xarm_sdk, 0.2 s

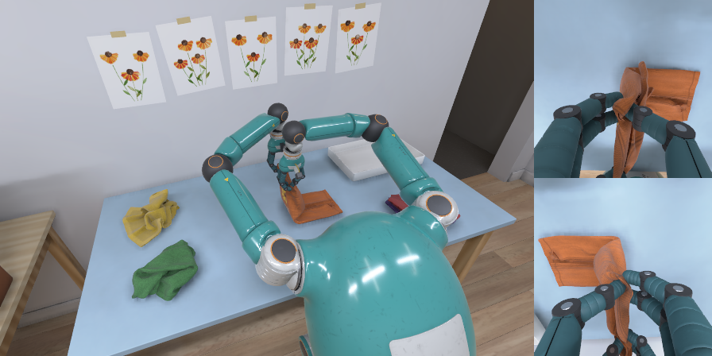R 424 74 199, 14 0 -99, 1 100 0, 0, tips 0 -5 142, 12 7 144, -12 4 144. L 541 70 196, 0 -1 -100, -1 -100 1, 0, tips 0 7 142, 12 -8 145, -12 -8 144. Base. Camera -324 360 843, 77 -21 -60, -30 -95 -6
right.set_servo_cartesian([423.8, 73.6, 198.7, 179.9, 8.2, 179.7])
right.set_gripper_position(0)
right.move_thumb(0.0, -5.3, 141.8)
right.move_index(11.5, 7.1, 144.3)
right.move_middle(-11.5, 4.1, 143.5)
left.set_servo_cartesian([541.4, 70.1, 196.1, 179.6, -0.3, -0.7])
left.set_gripper_position(0)
left.move_thumb(0.0, 7.1, 142.3)
left.move_index(11.5, -7.9, 144.9)
left.move_middle(-11.5, -8.4, 144.5)
base.move(0.0, 0.0, 0.0)

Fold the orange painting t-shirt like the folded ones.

right.set_servo_cartesian([423.9, 73.9, 198.4, 179.8, 8.3, 179.7])
right.move_thumb(0.0, 18.1, 126.5)
right.move_index(11.5, -13.5, 133.9)
right.move_middle(-11.5, -13.3, 134.1)
left.set_servo_cartesian([541.4, 69.7, 196.0, 179.7, -0.2, -0.7])
left.move_thumb(0.0, -17.8, 126.5)
left.move_index(11.5, 14.1, 133.2)
left.move_middle(-11.5, 12.4, 133.9)
